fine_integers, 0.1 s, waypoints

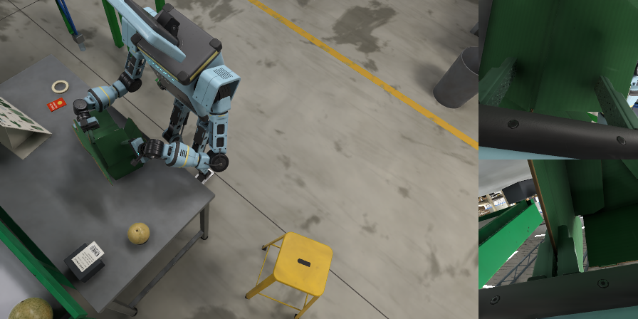R 527 -127 107, 38 92 -13, -91 39 11, 2. L 446 71 155, 29 -69 -67, -13 -72 68, 92. Base. Camera 772 908 1647, -40 -25 -88, -67 74 9
52664,-12671,10708,-9108,15449,9497,218,44621,7118,15498,23349,-126,4120,9194,0,0,0

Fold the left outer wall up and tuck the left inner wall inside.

52641,-12482,10707,-9224,15477,9591,39,44297,6284,14498,24759,-21,6428,8391,6,-9,2
